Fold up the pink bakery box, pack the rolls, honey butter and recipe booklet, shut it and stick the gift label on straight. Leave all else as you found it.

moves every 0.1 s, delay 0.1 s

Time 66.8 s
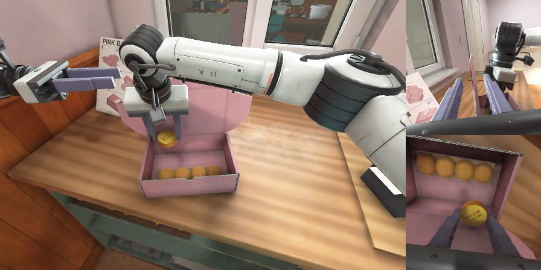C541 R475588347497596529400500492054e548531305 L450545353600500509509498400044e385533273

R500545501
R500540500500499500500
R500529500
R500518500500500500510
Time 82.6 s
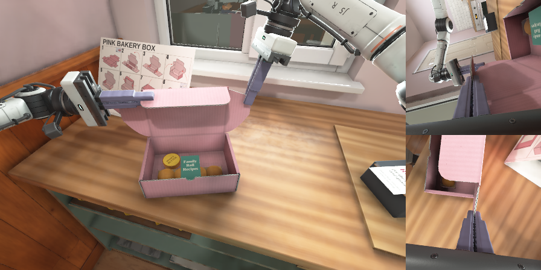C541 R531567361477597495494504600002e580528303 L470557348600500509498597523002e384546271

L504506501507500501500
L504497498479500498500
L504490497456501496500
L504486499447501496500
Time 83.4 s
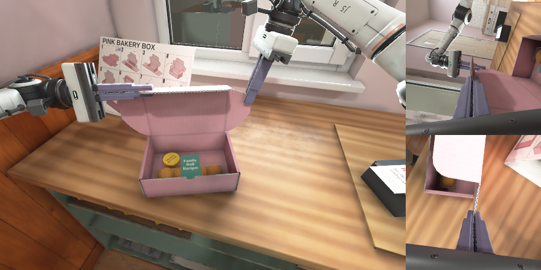C541 R531567361477597495494504600002e580527303 L471551349600500509503592461002e384539272

L503500501492501499500
hold
hold
L501500500
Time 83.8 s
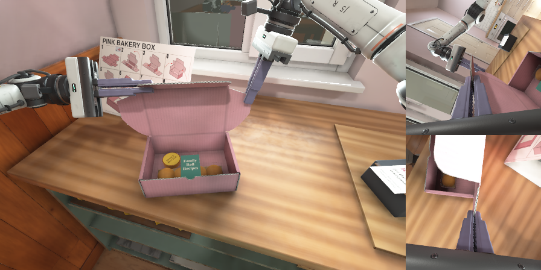C541 R531567361477597495494504600002e580527303 L471550350600500508504583444016e384538273

L497499500
L486500499
L474500498500500500506
L468500498
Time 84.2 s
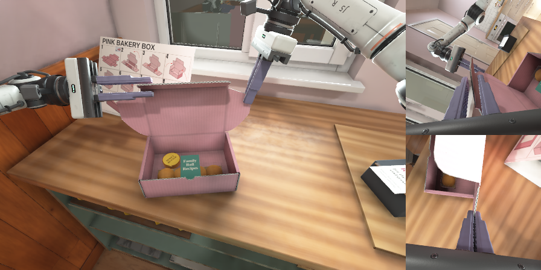C541 R530567361477597495494504600002e580527303 L467550349600500508505582444026e383538271

L470500498502501502510
L477501499515505510500
L485501500530509518500
L490502500537511522500e510477508
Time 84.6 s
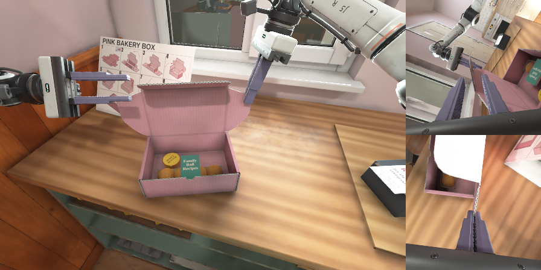C541 R531567361477597495494504600002e580527303 L455550348599509504493591458036e384535272

L490502500538511523500
L489501500537512524500
L488501501536515525500
L490502503535518526500
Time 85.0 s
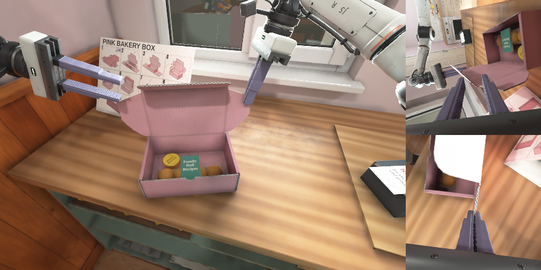C541 R531567361477597495494504600002e580527303 L451551348590543501458589517036e386525272

L491503506533520526500
L491503507530523526500
L492504507528525527500
L494506507524527528500e521475507
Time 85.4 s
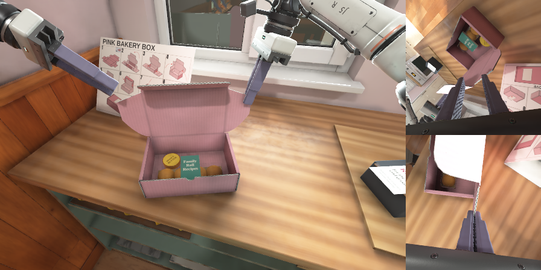C541 R530567361477597495494504600002e580527303 L447552350571570504444553564036e390518274

L495507507519529529500
L496509507512531528500
L498510506505529525500
L499506503501518515500
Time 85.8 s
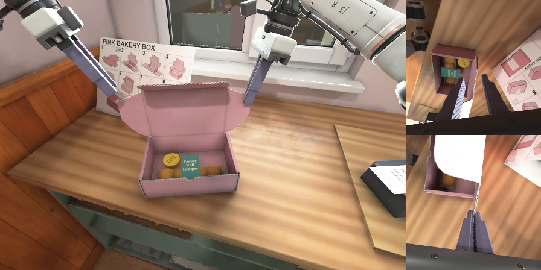C541 R530567361477597495494504600002e580527303 L444554353537593504469509595036e402509279

L500502501500506505500
L499501500
hold
L501503501500500500488
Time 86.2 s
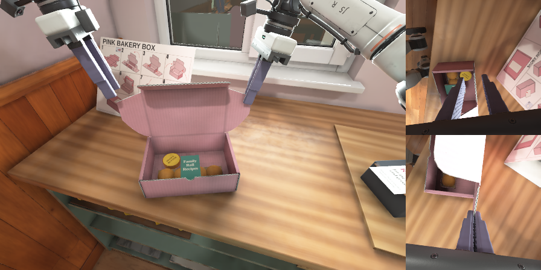C541 R531567361477597495494504600002e580527303 L444556354524597500483504599036e410507283

L504514502499503500500
L506526503499505500476
L507528503500504500500
L505523501500501500488
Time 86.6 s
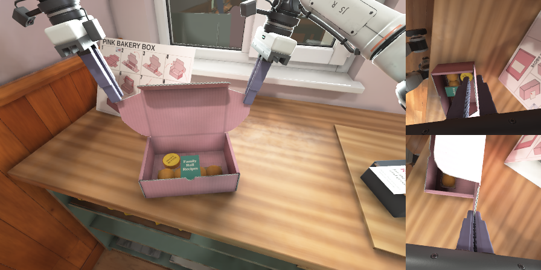C541 R530567361477597495494504600002e580527303 L446562354524597498488505599012e410510284

L503512500
R498503499500503501500 L502508498499497500500
R498502493500519500500e523493492 L504507492499481501500
R496502484499537499500e535486486 L508507484499463502500e474482477
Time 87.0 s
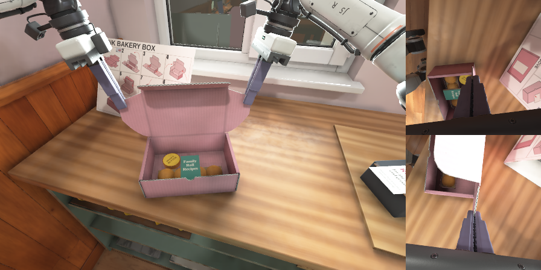C541 R530567361477597496500504600002e584526302 L447566354524597500483504598002e406510282

R492502479499547498500e532483484 L513507479499453502500e480475474
R489503479499549498500e519484488 L516507480498451502500e492474479
R484503484499550498500 L520507485498450501500e507474488
R481503488499551498500 L523507490498449501500e521474495
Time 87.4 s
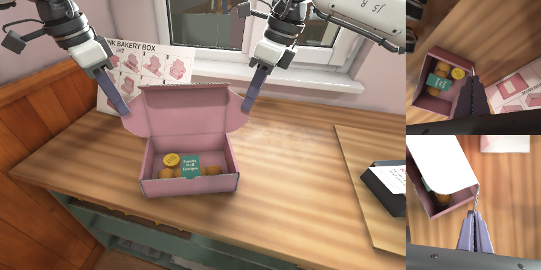C540 R528567353481598510558503582002e594521297 L451566347517598514429502571002e400501274

R478503494499551498500 L524507497498449501500
R477503500499550498500 L524508503498450501500
R482507502505538500500 L519511504505462501500e530488505
R491512500515521502500 L510516500515479501500e503491494
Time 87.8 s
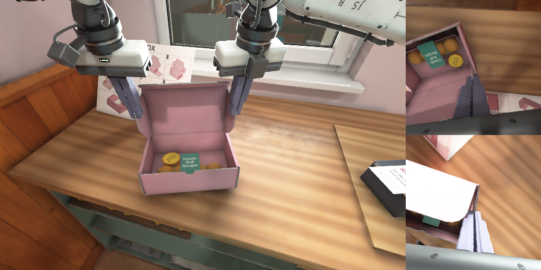C540 R519567350496598520598500517002e585514299 L460566345500598521400500500002e413490274

R498514498520507502500 L504518497520493500500e485497490
R501514500520499501500 L499518499519501501500e481504494
R501517504520497501500 L497521502519503502500e483510500
R501519506521498501500 L497524504520502503500e487516507
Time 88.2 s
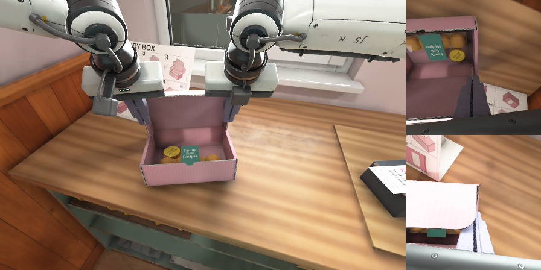C541 R517573349498586552600502501002e592515296 L462572345493585551401502485002e409489270

R501520506521498500500 L498525504520502503500e490525515
R501521507522498500500 L498525505521502503500e493531521
R500520506520498500500 L498524506519501502500
R500517506518498500500 L498521506517501502500
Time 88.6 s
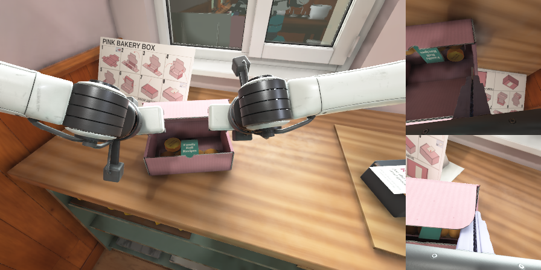C541 R517581351495566575600502505002e594520297 L462580346492566575401501488002e406497275

R500511504512499500500 L499514504511501501500
L500507502
R499499501
L500502501499500500500
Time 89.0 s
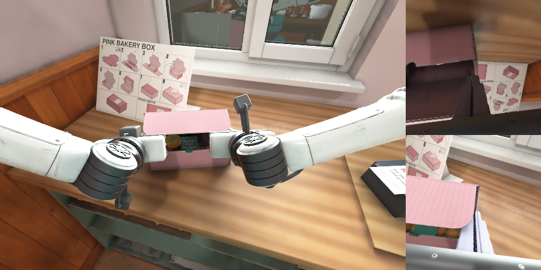C541 R517586352494551586600501507002e592527299 L462585347492551586401501490002e408505281

hold
hold
R499500500500499500500 L500502500499500500514
L500502499
hold
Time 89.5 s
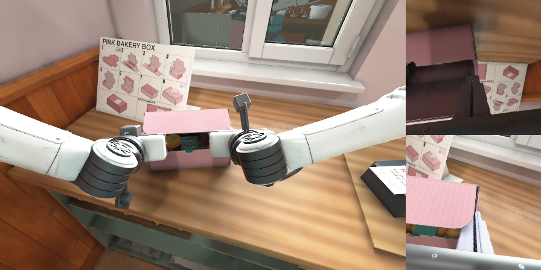C541 R517586352493552585600501507002e592527299 L462585347492551586401501490002e408505281

L500501497
L501495488
L501488480500500500500e499489493
L499488482e498489493
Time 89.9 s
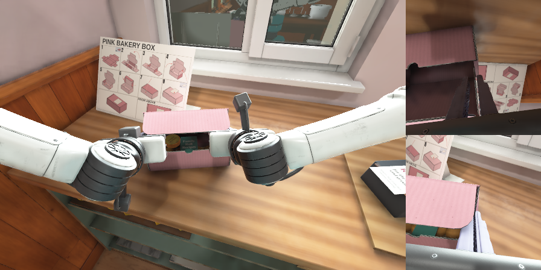C541 R517586352493552585600501508002e592526298 L462584345492552585400501490016e408504280

L494492488e494493493
L484496493
L477495497499500502514e476500484
L479484499495503513500e483491482
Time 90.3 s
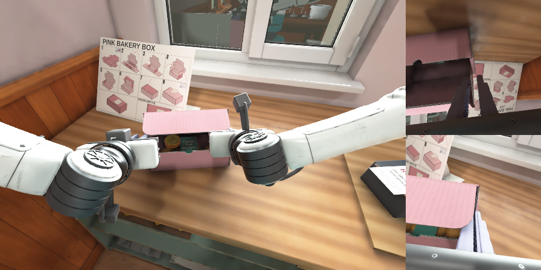C541 R517586352493552585600501508002e592527298 L457581339492552585400501490016e401501274

L484474499489505525500e499477482
R501500500 L488469500485507529500
L493469502483508527500
L505472507482510524500
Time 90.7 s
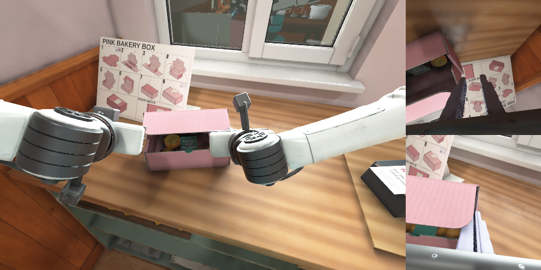C541 R517586352493552585600501508002e592526298 L451571339481559578405470499030e402492268

L517476511481511521500
L525483511480513518500
L529491508480516516500
L532498506480518513500
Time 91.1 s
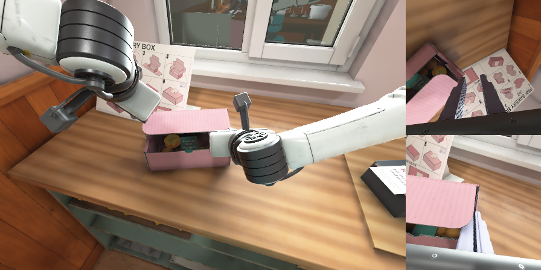C541 R517586352493552585600501508002e592526298 L458559343471574561424444532030e417484269

L534501506480519510500
L535502505480521508500
L535501505481524505500
L535501505482526502500
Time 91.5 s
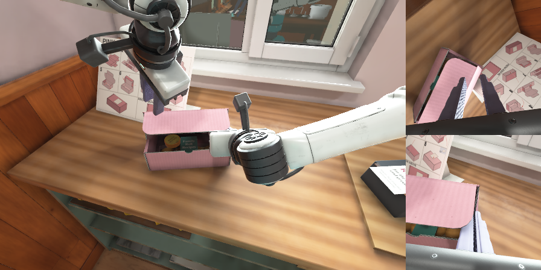C541 R517586352493552585600501508002e593526298 L472559345474585546444448564030e426488275

L535502506483527499530
L535502506485529497500
L532503505487528496531
L519511503490518496500
